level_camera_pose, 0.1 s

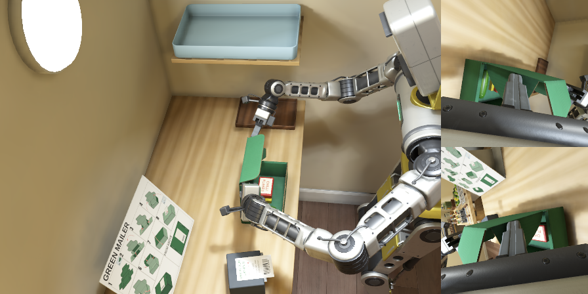R -19 1240 1123, -45 63 -63, 9 74 67, 0. L -56 1242 896, -22 63 75, 13 -74 66, 0. Base. Camera 1421, -8 74 66, 99 11 0
R495810531455563437509574567000 L486811474478563575513426566000 B500500500

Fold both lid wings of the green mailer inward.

R500813528452560437504574567000 L491813474476561576517426565000
